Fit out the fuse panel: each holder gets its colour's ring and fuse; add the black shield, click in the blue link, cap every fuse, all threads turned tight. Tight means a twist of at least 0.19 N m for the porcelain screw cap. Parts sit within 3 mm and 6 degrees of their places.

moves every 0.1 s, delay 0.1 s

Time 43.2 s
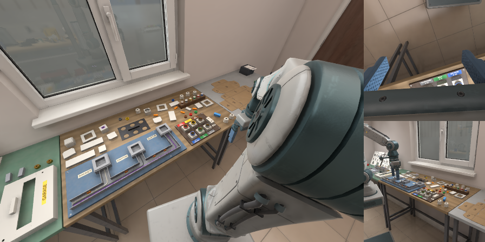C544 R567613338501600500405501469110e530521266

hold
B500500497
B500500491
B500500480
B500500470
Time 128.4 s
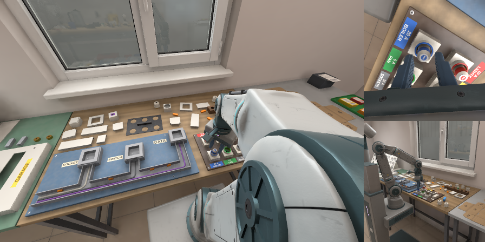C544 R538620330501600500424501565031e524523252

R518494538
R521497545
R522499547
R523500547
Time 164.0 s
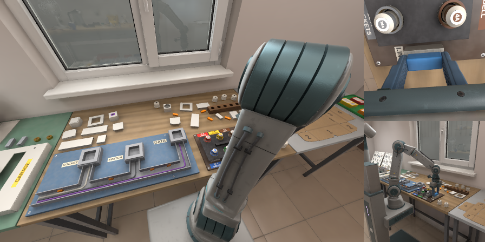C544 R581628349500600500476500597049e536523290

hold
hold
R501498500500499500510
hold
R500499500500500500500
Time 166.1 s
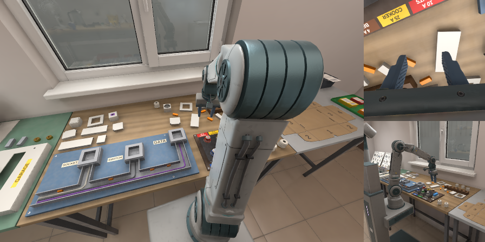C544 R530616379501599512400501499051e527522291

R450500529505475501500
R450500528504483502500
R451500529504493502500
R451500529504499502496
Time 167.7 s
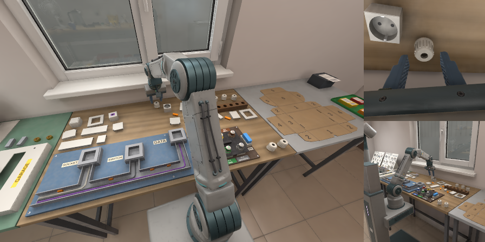C544 R463622418489596527408500461046e508540328

R499508503
R499515505500500500497
R498518506
R498516504
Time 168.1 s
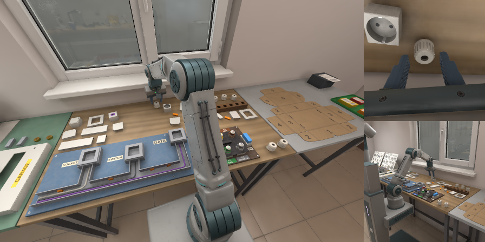C544 R463625419489596527408500461043e507542329

R499513503
R499509503
hold
hold
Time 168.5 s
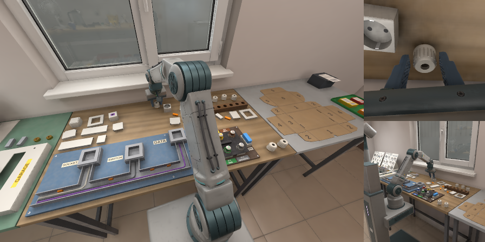C544 R462631421489596527408500461043e506544332

R501500500500500500460
R501500500500500500460
R500500500500500500467
hold
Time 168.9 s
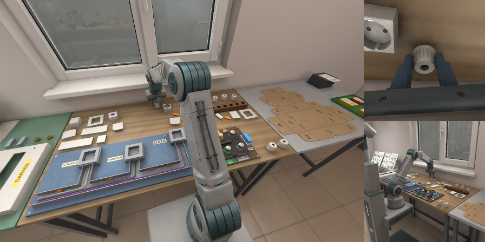C544 R462631421489596527408500461032e506544332

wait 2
R500490500
R501478499
R507465496
R515459491
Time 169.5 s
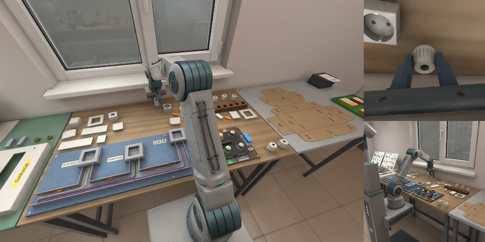C544 R463625421489596527408500461032e507543331

R526463484
R536473478
R543485474
R545494472
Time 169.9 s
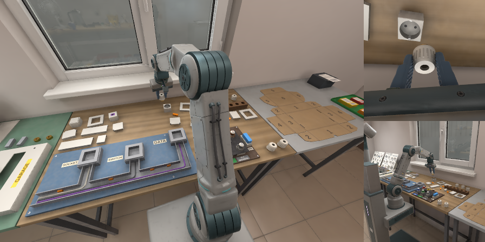C544 R476611413489596527408501461032e514534321

R546499472
R546500472
R546499471500494500500
R546499471500487500500
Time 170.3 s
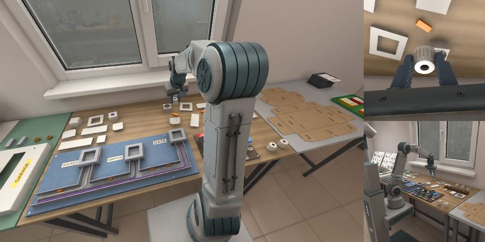C544 R495610401489596527409501460032e522527306

R545500471499477500500
R544500471499468499500
R545500470500462500500
R545500469500460500500
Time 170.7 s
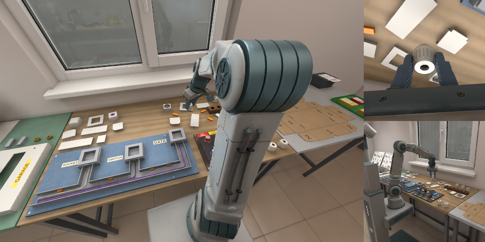C544 R515610387480596520430500428032e528523294

R545500470500459500500
R545500469500457499500
R546500469500457500500
R547500469500458500500
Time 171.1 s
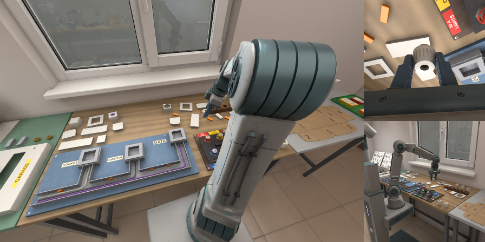C544 R535610374471596505485501401032e532523291

R547501469500459499500
R546501470500461499500
R542502473499467499500
R536505478499473500500
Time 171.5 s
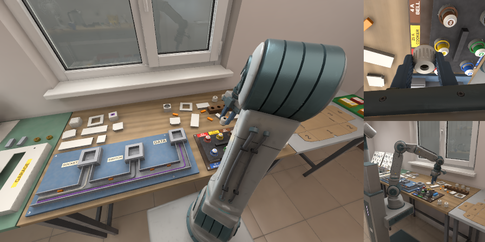C544 R554611360474596488542500409032e536523292

R524508485500480500500
R514509492500488499500
R506506496500494499500
hold
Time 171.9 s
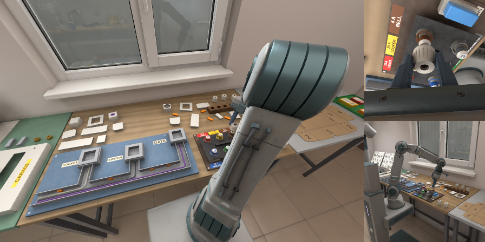C544 R564614354478596481564499423032e539524294

hold
hold
R499501501
R500503501
R500507501
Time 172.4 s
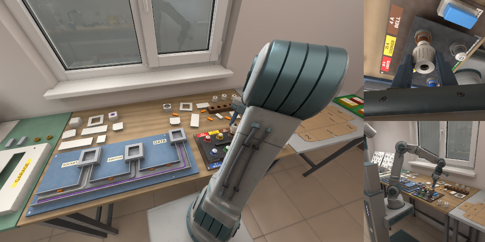C544 R564614354478596481564499424032e539524294

R500510501
R500511500
R500511500
R500510500
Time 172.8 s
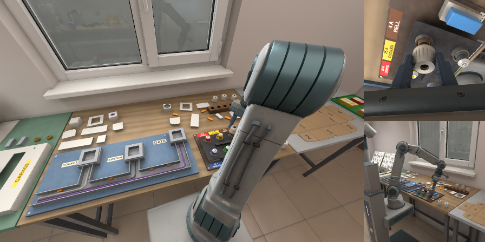C544 R564619354478596481565499424032e540524295

R500508500500504500500
R500504500500525500500
R500502501501547500500
R500502501500557500500
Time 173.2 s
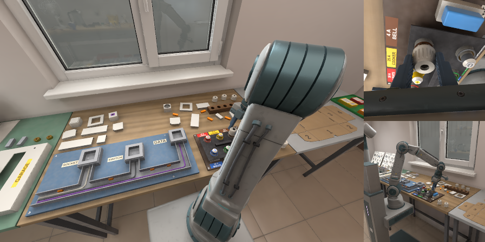C544 R564621354474596487544500410032e540524296

R501502502500559500500
R501502502500560499500
R501502502500561500500
R501502501500561500500
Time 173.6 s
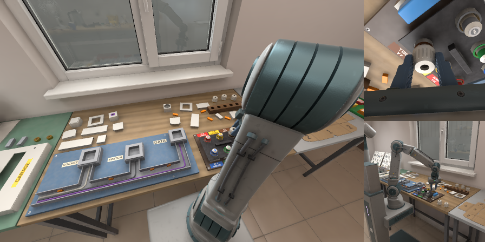C544 R564621355474596512458500409032e536522287

R501502501500559499500
R501502501500556500500
R501502501500552500500
R501502501499549500500
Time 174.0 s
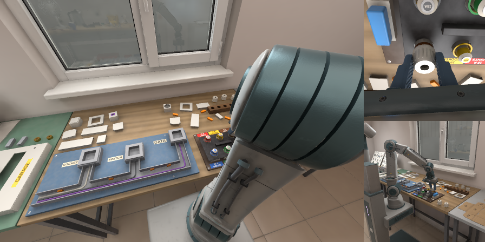C544 R564622355492596528404500472032e529521276

R501502501499546500500e487500494
R501502501500545500500
R502502501500544500500
R502502500500543500500
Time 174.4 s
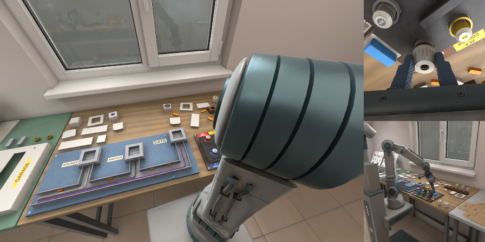C544 R564621355512596527408501540032e523521272

R501502500500543500500
R501502500500544500500
R501502500500546500500
R501502500500548500500
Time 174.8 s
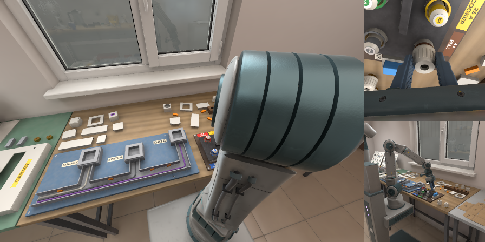C544 R564622355526595514451500587032e523521274

R501502500500551500500
R501502500500554500500
R501502500500557500500
R501502500500559500500
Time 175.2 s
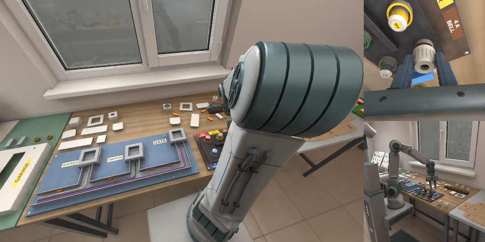C544 R564622355529595492526500597032e530521283

R501502500500560500500
R501502500500560500500e523507521
R500502500500560500500
R500502500500551500500
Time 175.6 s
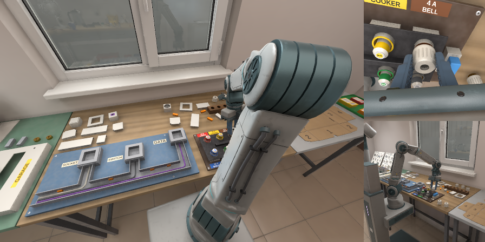C544 R564622354512596473592499540032e539524294

R500501500500528500500
hold
hold
R501501500500500500511
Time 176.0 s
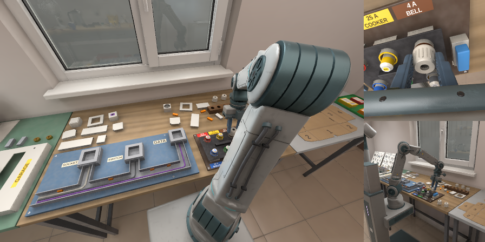C544 R564622354502596471600499506032e542525297

hold
hold
R500500500
R500500500500499500500
R500500501502482501500
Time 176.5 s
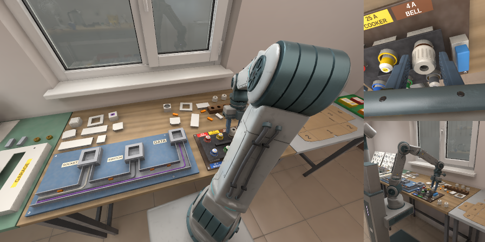C544 R564622354502596471600499506043e542525297

R500499501504460501500
R500498500505448502500
R500499500505445503500
R500500500504445504500
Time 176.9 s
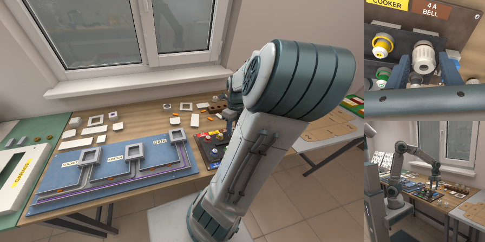C544 R564622355514597481579500561043e538523292

R500500500503445504500
R500500500501445505500
R500500500500445505500
R500500500500445504500
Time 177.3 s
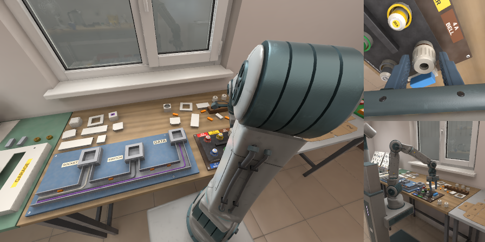C544 R564622355516599498509501600043e531521284

R500500500499445504500
R500499500498445504500
R500500500498445503500
R500500500498444502500
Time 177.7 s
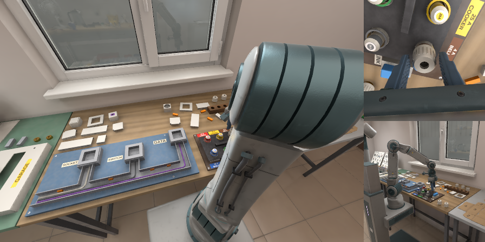C544 R564622355508599506433501574043e529521280

R500500500497444502500
R500500500497445501500
R500500500497445500500
R500500500497445499500
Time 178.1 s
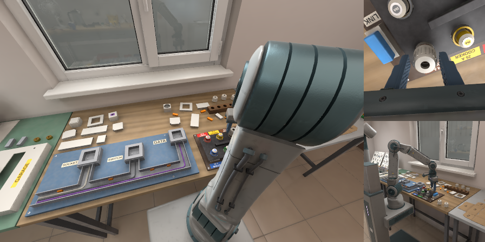C544 R564622355501600505400501501043e530521281

R500500500498445499500
R500500500499445499500
R500500500499445499500
R500500500499445499500
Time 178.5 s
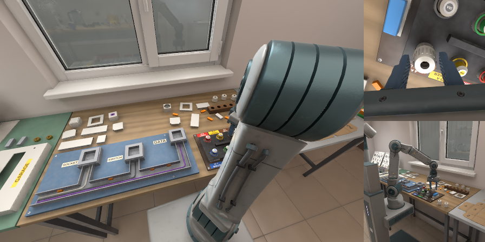C544 R564622355499600502432501427043e532521283

R500500500499445499500
R500500500500445499500
R500500500500445499500
R500500500500445499500
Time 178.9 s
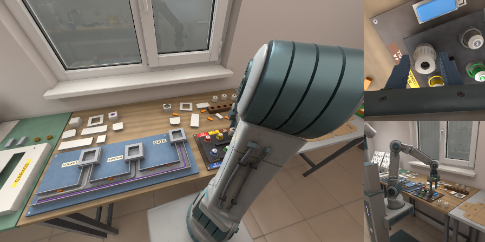C544 R564622355500600500508500400043e533521284

R500500500500446500500
R500500500500463500500
R500500500501486500460
R500500500501497500460
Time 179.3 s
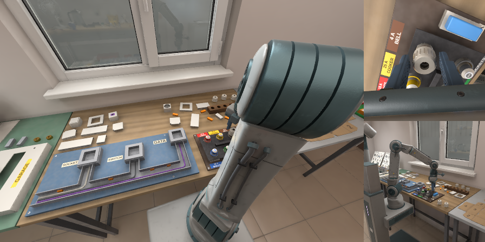C544 R564622355501600500566499425043e533521284

R500500499500500500463
R500500500
R500500500500502500500
R500500500500520500500
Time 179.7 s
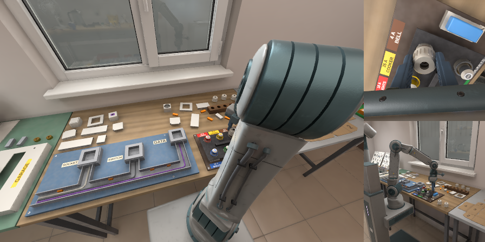C544 R564622355501600500566500425033e532521284

R500500500500544500500
R500501500500557500500
R500501500500559500500
R500501500500559500500
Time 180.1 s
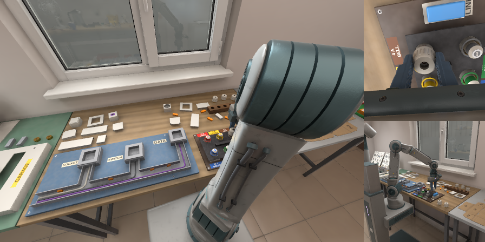C544 R564622355501600500507500400033e532521284

R500501501500560500500
R500501501500560500500
R500501501500560500500
R500501501500560500500
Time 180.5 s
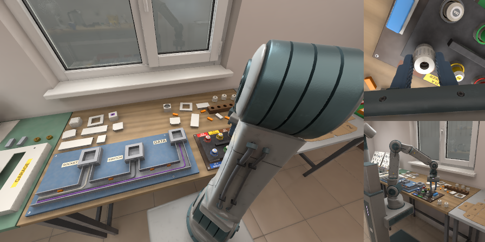C544 R564622354501600500426501432033e532521284

R500501501500560500500
R500501502500560500500
R501501502500560500500
R501501502500559500500
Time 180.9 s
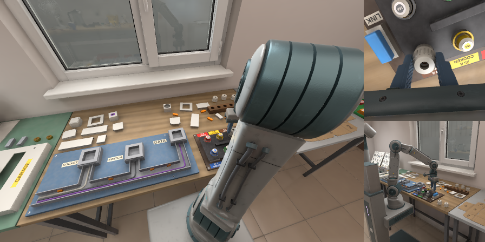C544 R564622354501600500401501516033e532521284

R501501502500559500500
R501501502500560500500
R501501501500560500500
R502501501500560500500e504500499
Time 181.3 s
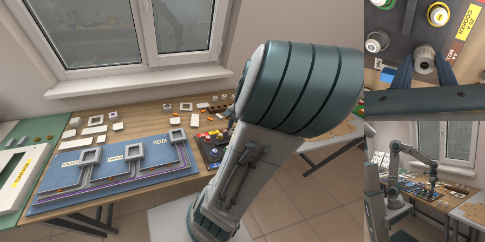C544 R564622354501600500450500587033e532521284

R502501501500560500500
R502501501500566500500
R502501501500563500500
R502501500500560500500
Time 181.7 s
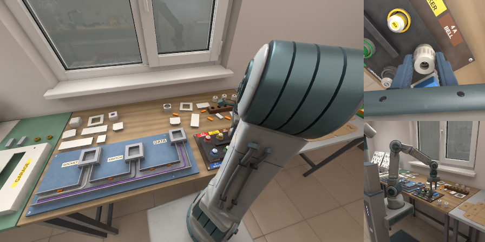C544 R564622355500600500537500593033e533521284

R502501500500559500500
R501501500500559500500
R501501500500558500500
R501500500500540500500
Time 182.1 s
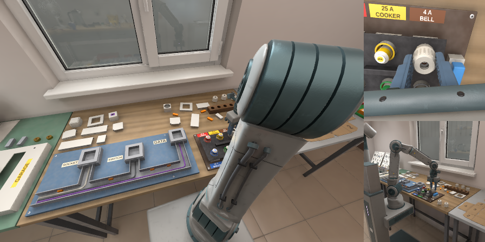C544 R564623355500600500595499530033e533521284

R501500500500517500500
hold
hold
R501500500500499500510
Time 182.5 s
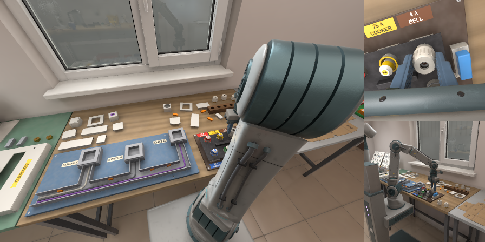C544 R564623355501600500600499505033e533521284

hold
hold
hold
R500500500500498500500
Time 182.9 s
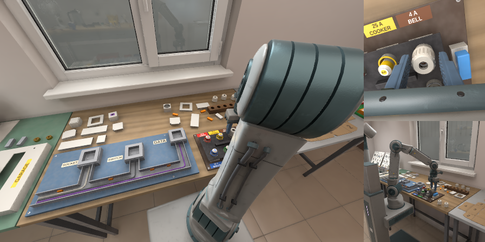C544 R564623355501600500600499505043e533521284

R500500500500480500500
R500500500500456500500
R500500500500444500500
R500500500500441500500
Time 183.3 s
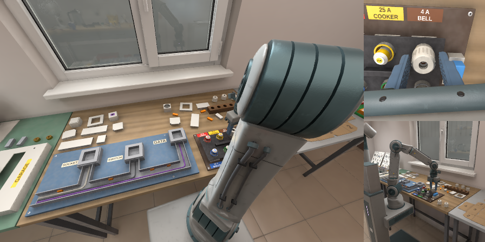C544 R564623355500600500588499547043e533521284

R500500500500440500500
R500500500500440500500
R500500500500440500500
R500500500500440500500
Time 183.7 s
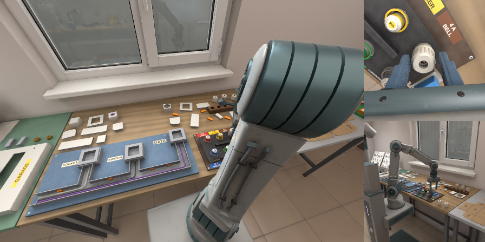C544 R564623355500600500519500598043e533521284

R500500500500441500500
R500500500500441500500
R500500500500440500500
R500500500500440500500
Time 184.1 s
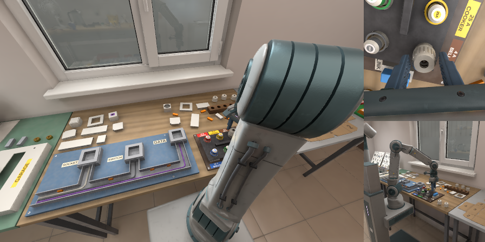C544 R564623355500600500435500576043e533521284

R500500500500441500500
R500500500500441500500
R500500500500440500500
R500500500500440500500
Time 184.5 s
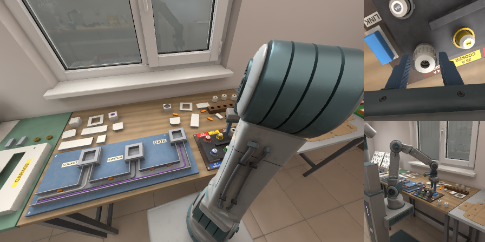C544 R564623355500600500400500497043e533522284

R500499500500440500500
R500499500500440500500
R500500499500441500500
R500500499500441500500
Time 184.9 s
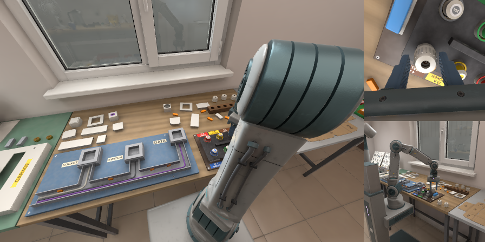C544 R564622355500600500440500420043e533522284

R500500500500440500500
R500500500501440500500
R500500500501440500500
R500500500500442500500
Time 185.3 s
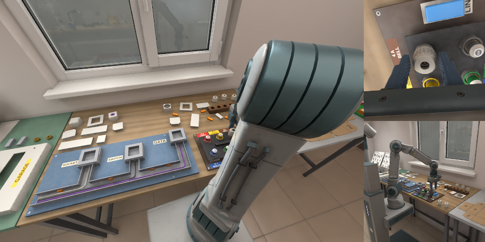C544 R564623354500600500525500403043e533522284

R500500501500461500500
R500500500500484500460
R500500499500497500460
R500500500500500500460
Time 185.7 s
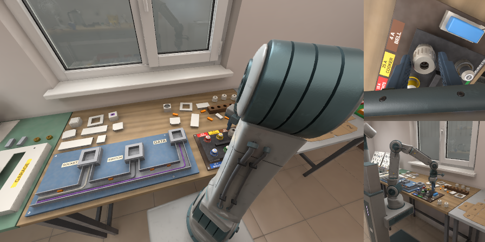C544 R564623355501600500566500425033e533521284

hold
R500500500500502500500
R500500500500520500500
R500501500500544500500
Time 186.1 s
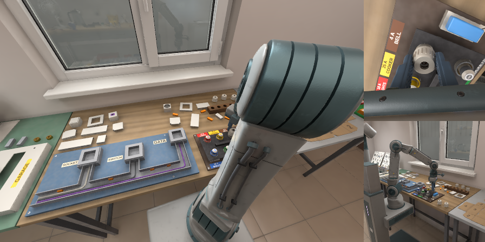C544 R564623355501600500562500422033e533521284

R500501500500557500500
R500501500500559500500
R500501500500559500500e504500499
R500501501500560500500
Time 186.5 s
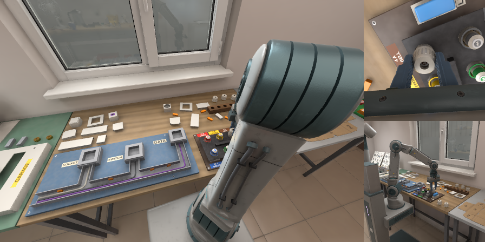C544 R564623354501600500486500401033e532521284

R500501501500566500500
R500501501500562500500
R500501501500559500500
R500501501500560500500
